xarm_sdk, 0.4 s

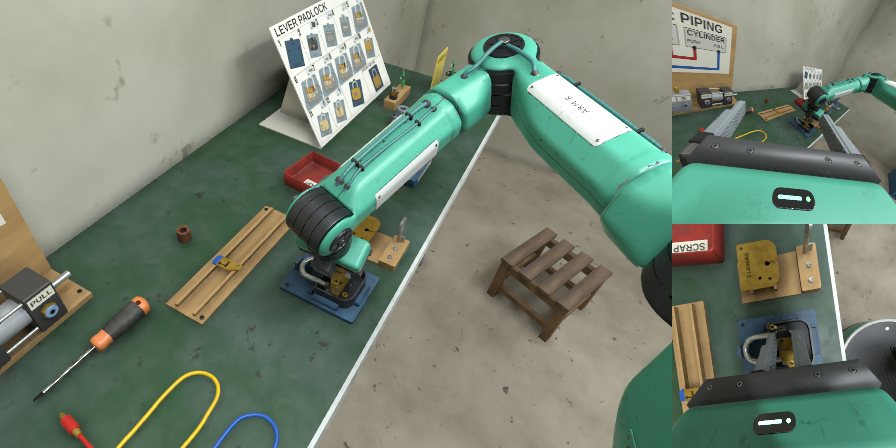R 469 -413 63, -12 -46 -88, -96 27 0, 22. L 506 69 316, 42 -90 -7, -89 -43 15, 110. Base. Camera 410 115 675, 10 -71 -70, -97 -21 7
right.set_servo_cartesian([468.9, -412.8, 63.3, -179.9, -28.2, -105.6])
right.set_gripper_position(170)
left.set_servo_cartesian([506.3, 68.6, 315.6, 115.8, -80.5, -0.6])
left.set_gripper_position(850)
base.move(0.0, 0.0, 0.0)

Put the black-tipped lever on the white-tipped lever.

right.set_servo_cartesian([465.3, -411.7, 54.3, -180.3, -28.6, -106.9])
right.set_gripper_position(0)
left.set_servo_cartesian([506.1, 68.4, 315.8, 115.5, -80.5, -0.3])
